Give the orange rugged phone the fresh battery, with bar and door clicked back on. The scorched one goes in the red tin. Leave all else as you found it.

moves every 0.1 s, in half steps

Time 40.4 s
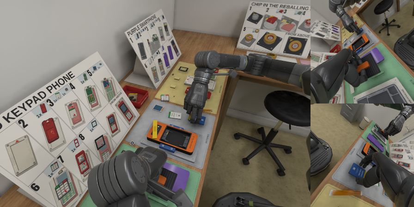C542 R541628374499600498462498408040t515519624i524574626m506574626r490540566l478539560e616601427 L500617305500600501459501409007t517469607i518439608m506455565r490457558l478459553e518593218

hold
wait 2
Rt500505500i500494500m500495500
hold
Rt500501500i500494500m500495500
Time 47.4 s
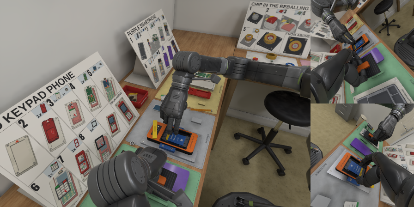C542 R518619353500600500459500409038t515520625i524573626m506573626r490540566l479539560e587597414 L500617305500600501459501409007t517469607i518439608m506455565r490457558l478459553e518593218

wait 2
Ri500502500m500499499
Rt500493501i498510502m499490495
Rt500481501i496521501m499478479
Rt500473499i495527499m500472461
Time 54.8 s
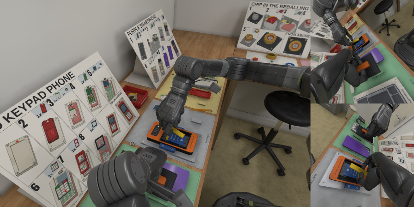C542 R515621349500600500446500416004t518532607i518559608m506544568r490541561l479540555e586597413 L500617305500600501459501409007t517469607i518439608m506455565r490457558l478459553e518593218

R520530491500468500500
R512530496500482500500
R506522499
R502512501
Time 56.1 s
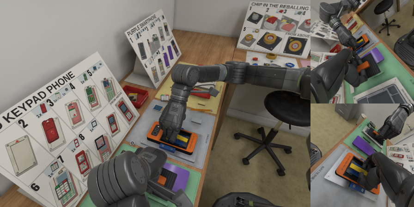C542 R517628348500600500459500409004t518532607i518559608m506544568r490541561l479540555e587601412 L500617305500600501459501409007t517469607i518439608m506455565r490457558l478459553e518593218

R501502498499496502500
R501504498
R502504501502498501500
R502504501
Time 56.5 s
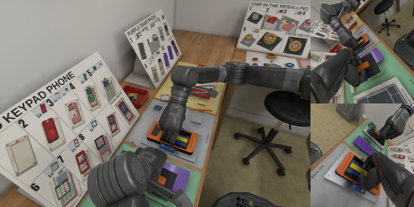C542 R517629348500600500461500408004t518532607i518559608m506544568r490541561l479540555e587602412 L500617305500600501459501409007t517469607i518439608m506455565r490457558l478459553e518593218

R502504501500500500500
hold
hold
hold
hold
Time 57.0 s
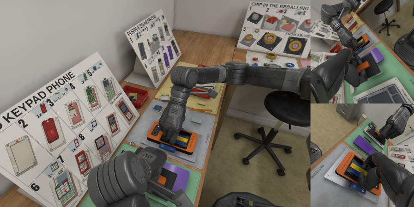C542 R517630348500600500461500408004t518532607i518559608m506544568r490541561l479540555e587602412 L500617305500600501459501409007t517469607i518439608m506455565r490457558l478459553e518593218

hold
Rt500501499i501498499
Rt500499500i500499500
Ri500501500
Rt500498500i500502500
Rt500497500i500503500
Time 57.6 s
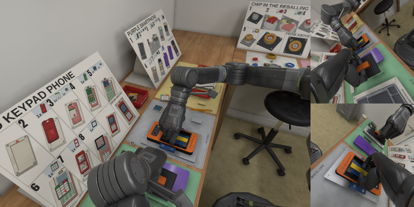C542 R517630348500600500461500408005t518531607i518560608m506544568r490541561l479540555e587602412 L500617305500600501459501409007t517469607i518439608m506455565r490457558l478459553e518593218

Rt500498500i499504500m500500502r500500502l500500501
Rm500500504l500499502
Rt500501500m500500505r500499503l500499503
R503494499r500499503
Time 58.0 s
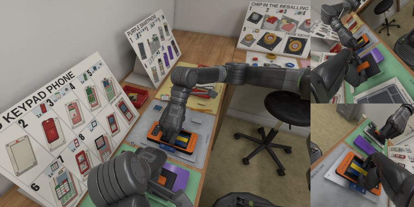C542 R517630348500600500461500408009t518529607i518564609m506543572r490541563l478539557e587602412 L500617305500600501459501409007t517469607i518439608m506455565r490457558l478459553e518593218

R504486500500502500500i500500499m500500502r500500502
R503484502500504500500r500500502l501500502
Rm500500501
hold
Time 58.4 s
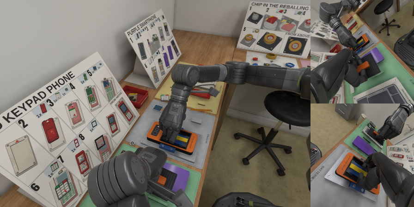C542 R517628348500600500459500409008t518530607i518564608m506543574r490540566l479539559e587601412 L500617305500600501459501409007t517469607i518439608m506455565r490457558l478459553e518593218

hold
Rt500505500i501495500
hold
R503498499
Ri500495500
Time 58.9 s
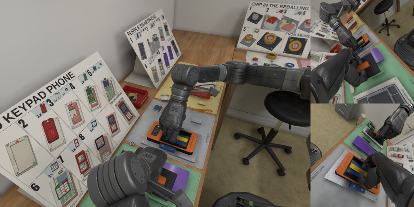C542 R517628348500600500459500409002t518535607i519559608m506543574r490540566l479539560e587601412 L500617305500600501459501409007t517469607i518439608m506455565r490457558l478459553e518593218

Ri500495500
Rt499501500i500495500
Rt500502500i501495500
Rt500503500i501496500
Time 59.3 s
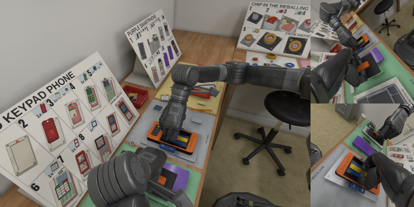C542 R518628348500600500459500409000t518536607i519554608m506543574r490540566l479539560e587601412 L500617305500600501459501409007t517469607i518439608m506455565r490457558l478459553e518593218

Rt500503500
Rt500504500
R502500501t500505500
R502506501t500500499
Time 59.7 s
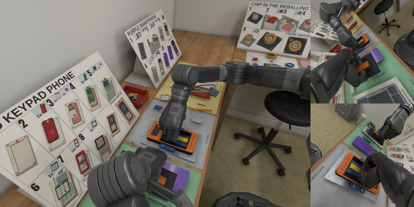C542 R517628348500600500459500409000t518540607i520552608m506543574r490540566l479539560e587601412 L500617305500600501459501409007t517469607i518439608m506455565r490457558l478459553e518593218

R502510501t500502498i500496498m500500499r500500499l500500499
R503512499i500496498m500500497r500500497l500500498
R502514501t501505497i501495497l500500497
R503520502t502511494i502491494m500500497r500500497e503504502
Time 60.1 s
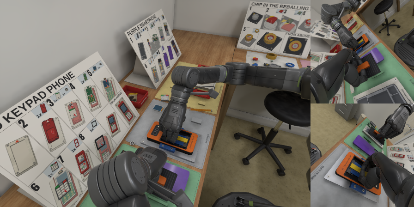C542 R517630348499600500459500409000t517540606i519550607m506543572r490540564l479539558e587602412 L500617304500600501459501409007t517469607i518439608m506455565r490457558l478459553e518593218

R503522502t502516491i503486491m500500497r500500497l501500497
Rt502515492m500500497
R505514503m500500497r500500497l501501498
R505504503m500500497r500500497l500500498
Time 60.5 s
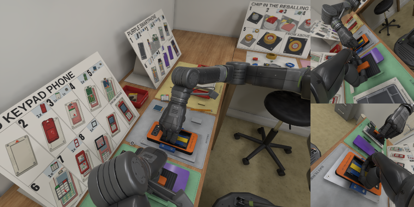C542 R517630348499600499459499409000t517540605i520550606m507544568r491540561l479539555e587602412 L500617304500600501459501409007t517469607i518439608m506455565r490457558l478459553e518593218

R503492502i503487492m500500497l500500498
R503482502m500500497r499501498l500500498
R503474502m500500497r499501498l500501498
R504472500m500501498
